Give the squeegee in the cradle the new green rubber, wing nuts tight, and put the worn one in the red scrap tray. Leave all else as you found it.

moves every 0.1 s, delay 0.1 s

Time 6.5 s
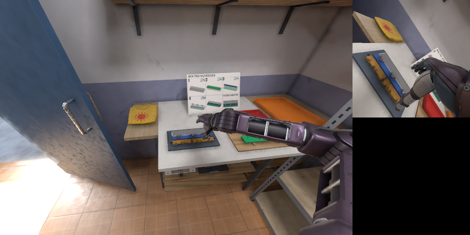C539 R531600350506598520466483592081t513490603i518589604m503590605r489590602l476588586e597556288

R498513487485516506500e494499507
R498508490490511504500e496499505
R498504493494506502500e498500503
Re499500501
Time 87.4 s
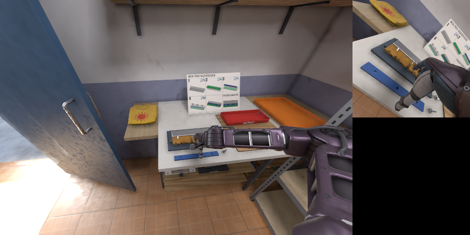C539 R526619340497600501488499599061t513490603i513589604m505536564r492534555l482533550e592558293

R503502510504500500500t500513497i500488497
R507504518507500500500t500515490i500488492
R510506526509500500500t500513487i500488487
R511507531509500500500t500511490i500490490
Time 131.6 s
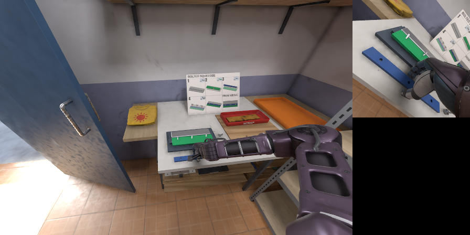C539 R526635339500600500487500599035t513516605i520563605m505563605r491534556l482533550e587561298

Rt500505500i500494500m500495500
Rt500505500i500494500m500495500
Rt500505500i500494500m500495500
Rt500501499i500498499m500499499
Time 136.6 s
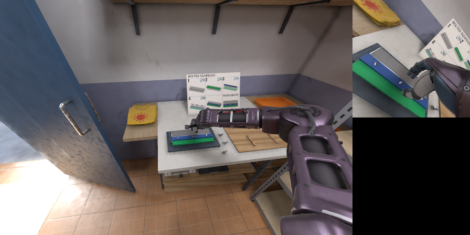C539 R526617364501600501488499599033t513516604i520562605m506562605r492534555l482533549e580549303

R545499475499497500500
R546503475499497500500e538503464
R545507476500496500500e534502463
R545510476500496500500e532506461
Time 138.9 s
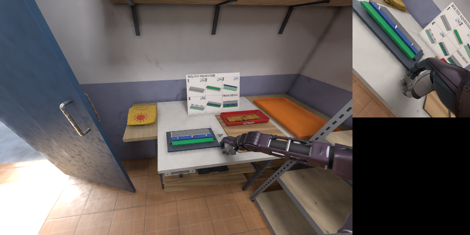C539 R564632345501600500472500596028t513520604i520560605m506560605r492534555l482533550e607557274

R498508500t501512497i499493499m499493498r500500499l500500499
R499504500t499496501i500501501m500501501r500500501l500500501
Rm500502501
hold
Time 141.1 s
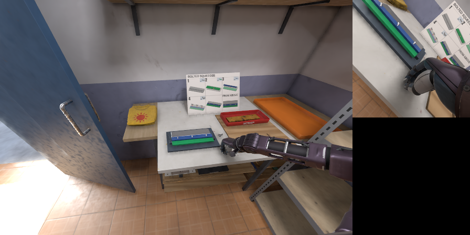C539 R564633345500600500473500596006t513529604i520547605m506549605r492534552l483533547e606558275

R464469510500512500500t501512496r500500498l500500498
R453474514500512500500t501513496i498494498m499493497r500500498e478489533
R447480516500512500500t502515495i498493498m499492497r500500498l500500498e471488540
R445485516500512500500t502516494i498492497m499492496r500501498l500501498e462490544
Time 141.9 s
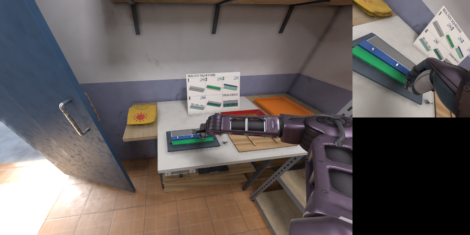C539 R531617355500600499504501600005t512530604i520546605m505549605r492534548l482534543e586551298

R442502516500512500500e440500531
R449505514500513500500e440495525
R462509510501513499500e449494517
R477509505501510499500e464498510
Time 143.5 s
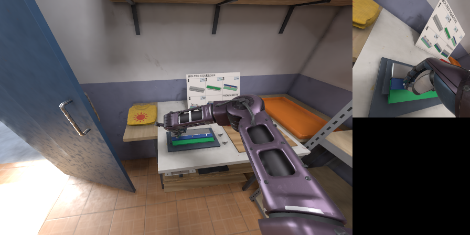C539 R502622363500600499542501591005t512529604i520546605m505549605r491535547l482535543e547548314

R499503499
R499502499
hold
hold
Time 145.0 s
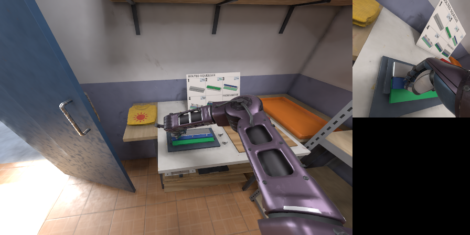C539 R502624363500600500542500591007t512529605i520547606m506549605r491536547l482535542e547549314

Rt500495500i500505500m500505500
Rt500491500i500512500m500510500r500500503l500499503
Rt500494500m500506500r500499503
Ri500506500r500499506l500498505
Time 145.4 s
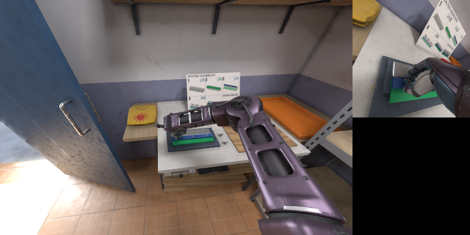C539 R502624363500600499542500591021t512522605i520555606m506557605r492534549l482534544e547549314

Rl500499502
hold
R499498499r500500502l501500501
R499490499l500500502
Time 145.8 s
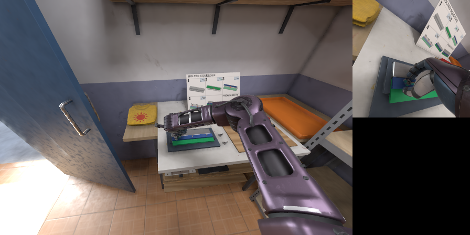C539 R502624363500600499542500591025t512520605i520558606m506558605r492533554l481533547e547549314

R501482499r500500502
R512481498500498500500l500500501
R527485498500495500500l501500501
R544490497500493500500e545487488
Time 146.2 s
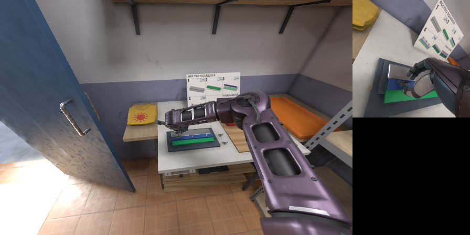C539 R505618363500600499540500592025t512520605i520558606m506558605r492533556l482533549e550546314

R555494497500492500500e551490484
R560497496500492500500l500500501
R560499496500492500500e558507475
R560502497500492500500e557513471
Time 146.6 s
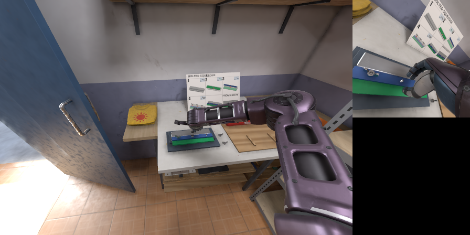C539 R526616362500600500530500595025t512520605i520558606m506558605r492533556l482533550e568542308

R560504497500492500500e553518468
R560507497500492500500
R559509497500493500500
R558514497500493500500
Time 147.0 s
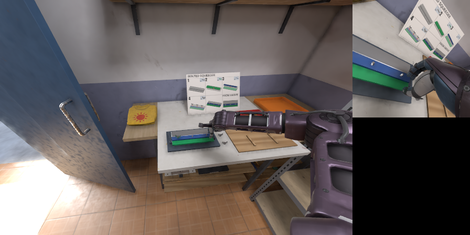C539 R549618361500600500520500598025t512520605i520558606m506558605r492533556l482533550e589548296

R555518496500492499500e528518471
R542521497501492499500e518516480
R526522498501493500500
R511515499
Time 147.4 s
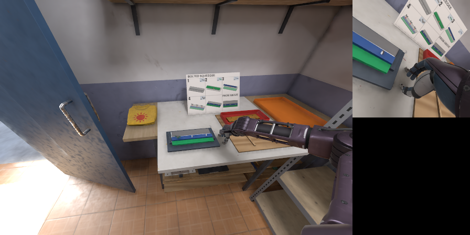C539 R568626361500600500509500600025t512520605i520558606m506558605r492533556l482533550e599554285

R503506499500498500500
hold
hold
hold
R498506500
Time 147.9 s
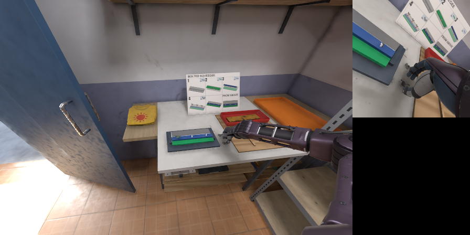C539 R570629360500600500506500600025t512520605i520558606m506558605r492533556l482533550e600555284

R498513501
R498515501
R498512500
R499508499
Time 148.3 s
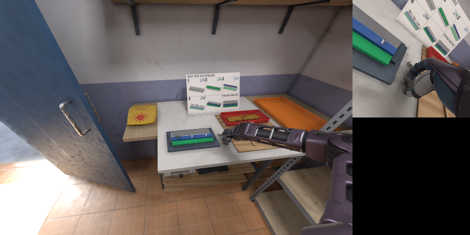C539 R570633361500600500506500600025t512520605i520558606m506558605r492533556l482533550e599557286

R499505499
hold
R499500499
hold
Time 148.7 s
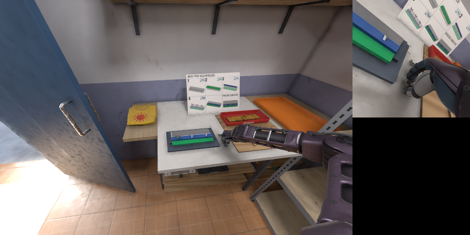C539 R570635361500600500506500600025t512520605i520558606m506558605r492533556l482533550e598558286

hold
Rt500506500i500494500m500495500
hold
Ri500494500m500495500
Rt500505500i500494500m500494500
Rt500505500i500494500m500495500
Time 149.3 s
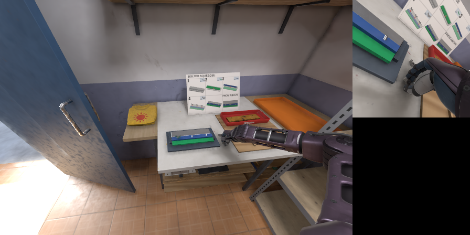C539 R570635361500600500506500600014t512526605i520552606m506553605r492533556l482533550e599558286

Rt500505500i500494500m500494500
Rt500501500i499493500m500499500
Rt501505499i499497499m499497499
Rt501512496i498495497m499495497r500500498l500500498
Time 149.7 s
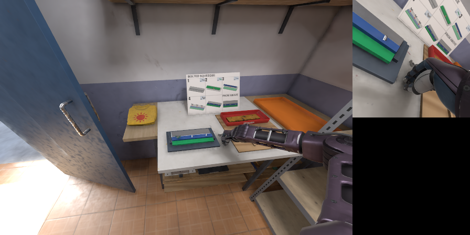C539 R570635361500600500506500600008t512527605i521547607m506549606r492533556l482533550e599558286

Rt502516494i498494496m499493496
R499498499t502513496i499496497m500495498r500500497l501500498
R499494499t502512496i499495498m500494498l501501498
R497485500500501500500m500494497r500500498
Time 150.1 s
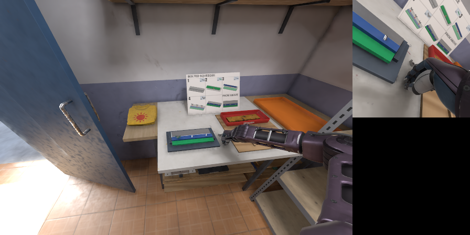C539 R570635361500600500506500600006t512530604i520547606m505549606r492533553l482533548e599558286

R493476500500503500500i499494497r500500498l500500498
R483469502500505500500i498493497r500500498l500500498
R470467502500506500500
R458470504500506500500t501513496m500493497r500500498l500500498e484486518
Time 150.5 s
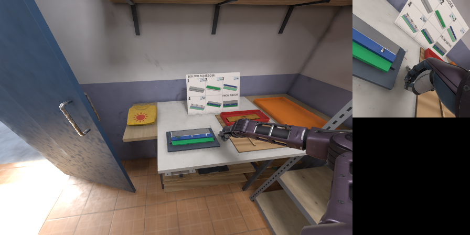C539 R566626361500600500511500599006t512530604i520547605m505549605r492533551l482534546e599556286

R452477505500505499500t502514495r500500498e478486523
R449485506500505499500t502515494i499492497m500492496r500501498l500501498
R447490506500506500500
R446495505500506500500r500501499
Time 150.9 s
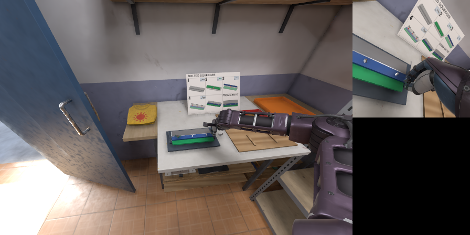C539 R548617363500600500518500598005t512530604i520547605m506549605r492534549l482534544e591550294

R446500505500506500500r500501499
R452505504500505500500e463501524
R464510503500505500500
R478509501500504500500
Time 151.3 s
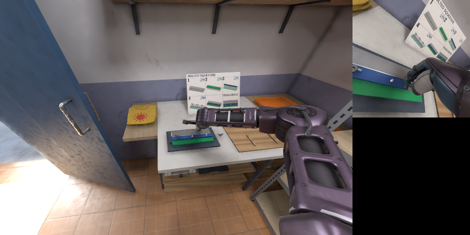C539 R529618366500600500526500597005t512530604i521547605m506549605r492535548l482535543e577551304

R491506500
R498501499501501500500r499501499
R499499499
hold
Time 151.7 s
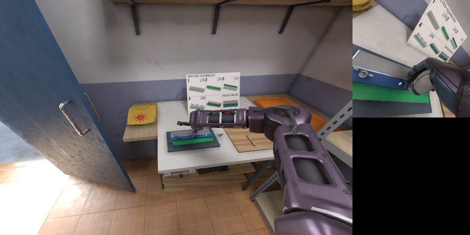C539 R525620366500600500529500596005t512530604i521547605m506549605r491535547l482535543e572552307

R498499499500501500500
R495501499500507500500
R491502498500513500500
R491503498500511500500
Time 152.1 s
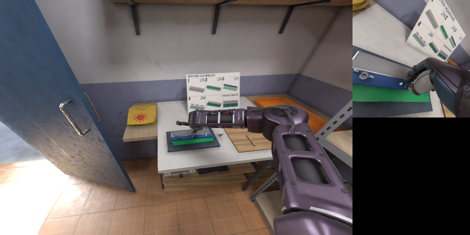C539 R524621366500600500534500594005t512530604i521547605m506549605r491536547l482535543e570553308

R494503498
R499503499
R500503499
R500503499
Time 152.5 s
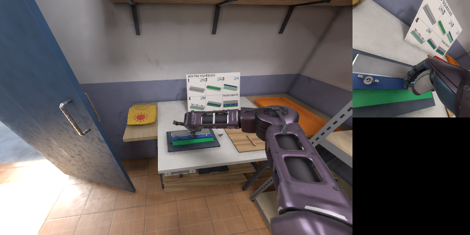C539 R523622366500600500541500591005t512530604i521547605m506549605r491536547l482535543e567554310

R499503499
R499503499
R499503499
hold
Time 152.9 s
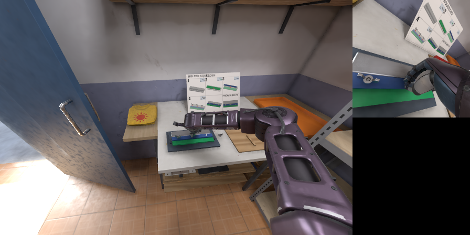C539 R523623366500600500541500591005t512530604i521547605m506549605r491536547l482535543e567555310

hold
hold
Rt502511496i498495498m499493497
Rt501504499i499498499m500498499
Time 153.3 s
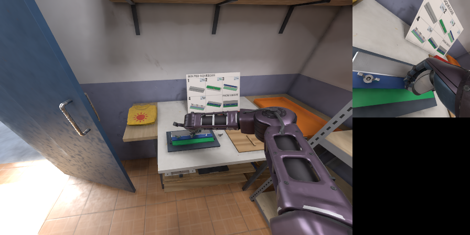C539 R523624366500600500541500591005t512530604i521547605m506549605r491536547l482535543e567555310

Rt500499500i500501500m500501500
Rt500497500i501503500m500503500
Rt500495500i500505500m500505500
Rt500491500i501511500m500509500r500500503l500500502
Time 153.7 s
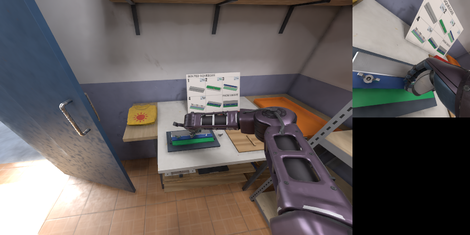C539 R523624366500600500541500591010t512527604i521549605m506551605r491536547l482535543e567555310

Rt500494500i499509500m500507500r500499503l500499503
Ri499505500m500504500r500498506l501498505
Rr500500503
Rt501500500m499499500r500500503l500500502
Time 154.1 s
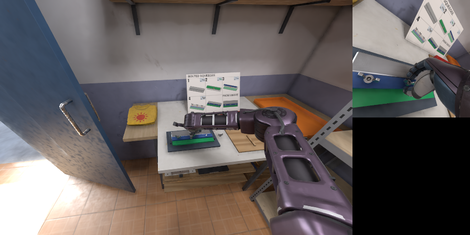C539 R523624366500600500541500591025t512521604i520558605m506559605r491534552l482533547e567555310

R499498499l500500501
R499491499r500499503l500500502e499491500
R501483499r500500502e501484499
R510480501500497500500e510484495
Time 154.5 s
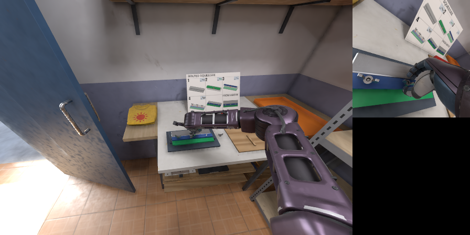C539 R523621366500600500541500591024t513521604i520558605m505558605r491534555l482533549e567553310

R522483504500493500500r500500501e521488490
R536490507500491500500
R545494509500490500500
R549499510500490500500
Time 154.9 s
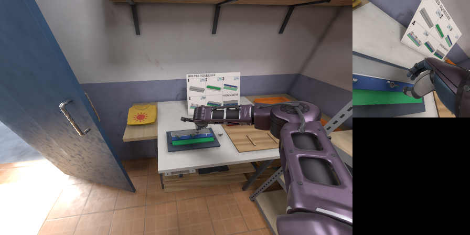C539 R533616368500600500533500595024t513521604i520558605m505558605r491534556l482533550e574549306

R550502511500490500500
R550506511500490500500e525503482
R549509511501490500500
R548514510501490500500
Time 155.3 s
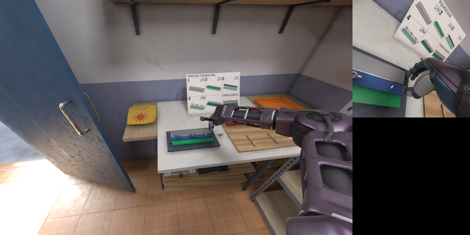C539 R552618373500600499519501598024t513521604i520558605m505558605r491534556l482533550e585550299

R543519509500491500500
R532523506500491499500
R518522504501491499500
R507514501501493500500
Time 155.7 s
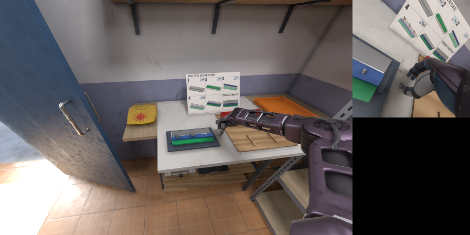C539 R567625376500600499507501600024t513521604i520558605m505558605r491534556l482533550e590554295

hold
hold
hold
R499507498500498499500
R499514498500496499500
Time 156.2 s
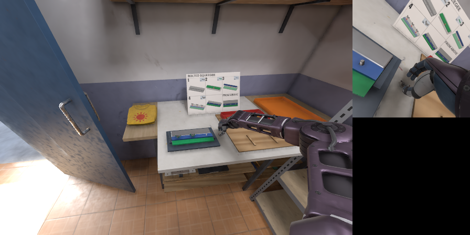C539 R568628376499600500502500600024t513521604i520558605m505558605r491534556l482533550e590556295

R499516499
R499511499500498500500
R499507499
R499504499
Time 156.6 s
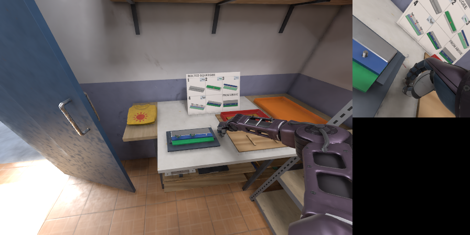C539 R568633376500600500498500600024t513521604i520558605m505558605r491534556l482533550e589559296

hold
hold
hold
Rt500504500i500495500m500495500
hold
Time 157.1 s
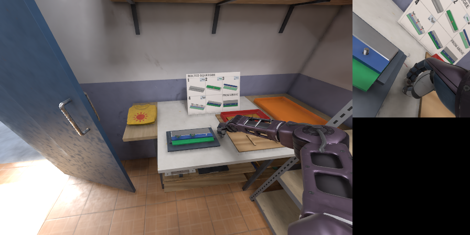C539 R568634376500600500498500600024t513521604i520558605m505558605r491534556l482533550e589560296

Rt500504500i500495500m500495500
Rt500503500i500495500m500495500
Rt500503500i500495500m500495500
Rt500503500i500495500m500495500
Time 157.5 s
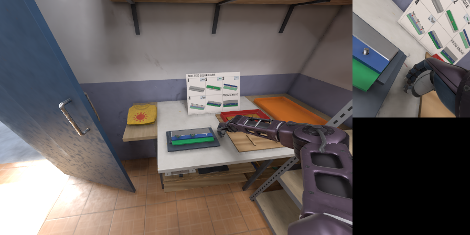C539 R568634376500600500498500600014t513525604i520552605m505552605r491534556l482533550e589560296

Rt500503500i500495500m500495500
Rt500499500i500494500m500499500
Rt500502499i500498499m500498499
Rt501509497i499497498m500496497r500500498l500500499
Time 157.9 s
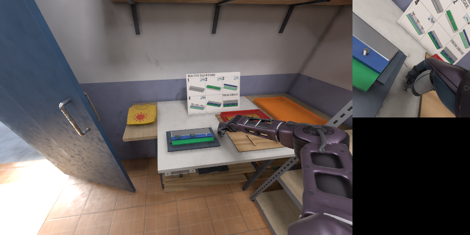C539 R568634376500600500498500600009t513526605i520547606m505548606r491534556l482533550e589560296

Rt501516496i498496498m500494497l501500498
Rt501512497i499497499m500495498r500500497
R499497499i499496498l501500498e499496501
R499494499i499495498m500494497r500500498l501500498
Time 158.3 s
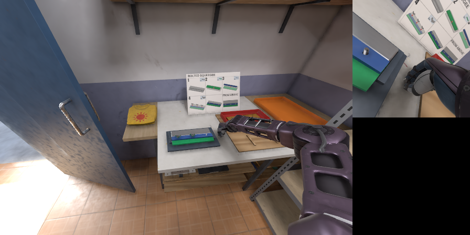C539 R568634376500600500498500600006t513528604i520547605m505547605r491534554l482533548e589560296

R498485499500503500500r500500498
R496475497500507500500r500500498l500500498
R488465495500510500500t501511496r500500498l500500498
R475461491500511500500r500500498
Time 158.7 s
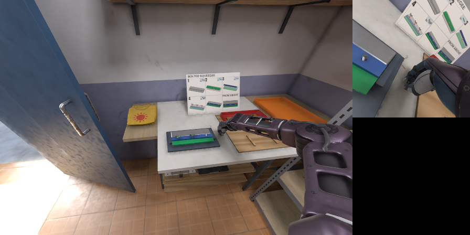C539 R568630376500600500502500600006t513528604i520547605m506547605r492534551l483533546e589557295

R462466487500512500500t501512496i499494498m499493497r500500498l500500498
R453478483500512500500t501513495i498493497m499492496r500501498e489487509
R455493484500512500500l500501499e484493513
R465505488500511500500r500501499e483500514
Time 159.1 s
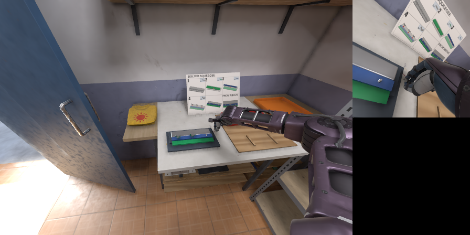C539 R556618372500600500517500598006t513529604i520546605m505547605r492534549l482533544e589551296

R480510493500509500500r500501499e486502511
R491507496e492501506
R497502498e497500502
Re500501500
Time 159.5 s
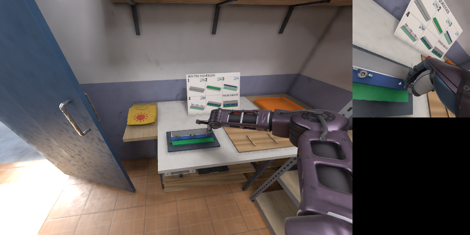C539 R546620369500600500529500596005t513528604i519546605m505547605r492535548l482534544e584551300

hold
R498499499
R495501499500502500500
R491502499500503500500
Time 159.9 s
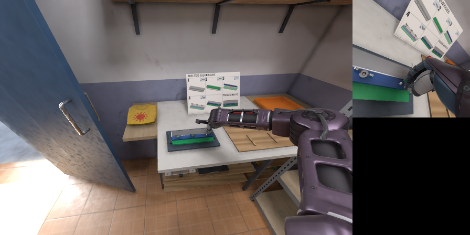C539 R546619369500600500529500596005t513528604i519546605m505547605r492535548l482534543e584550300

R492503499
R496503500
R499503499
R499503499
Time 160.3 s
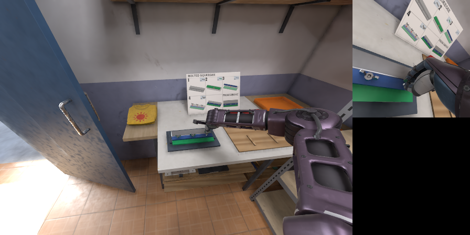C539 R544621369500600500532500595005t513528604i519546605m505547605r492535548l482534544e582551302

R499503499
R499503499
R499503499
R499503499
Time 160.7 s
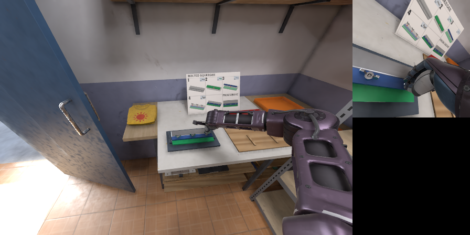C539 R544622369500600500532500595005t513528604i519546605m505547605r492535548l482534543e581552302

hold
hold
Rt500513496i499494498r500501499l500501499
hold
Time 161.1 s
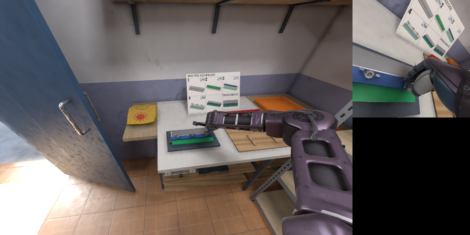C539 R544623369500600500532500595006t513528604i519546605m505547605r492536547l482535543e581552302

hold
Rt500507498i500497499m500496498
Rt501500500i499500500m500499500r500499501l500499501
Rt500498500i500502500m500502500
Rt500496500i500504500m500504500
Rt500492500i500510500m500510500r500500502l500500501
Ri500510500m500511500l500500503
Rt500497500i500507500m500507500r500499505
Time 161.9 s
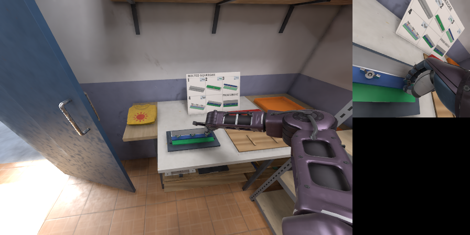C539 R544623369500600500532500595019t513522604i520553605m505554605r492535549l481534544e581552302

Rm500502500r500500503l501499504
R500495499r500500503l501499503
R500486499m500499500r500500502
R500480496500492500500l500500501
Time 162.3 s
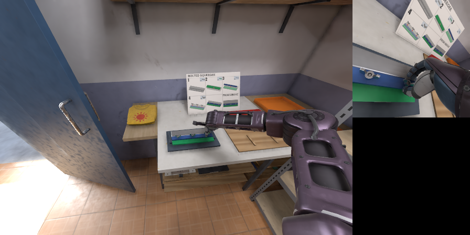C539 R544622369500600500532500595025t513521604i520558605m505558605r492535553l482533548e581552302

R500479491500477500500r500500502l500500502
R501484489500472500500r500500501
R501491493500482500500
R500497497r500499501
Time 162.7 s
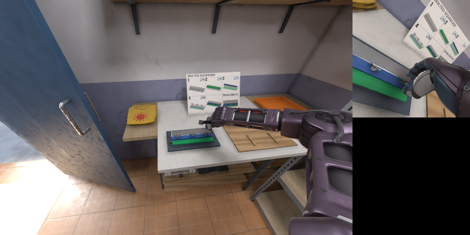C539 R544615366500600500506500600025t513521604i520558605m505558605r492534555l482533550e587549297

R498499499500499500500
hold
hold
hold
hold
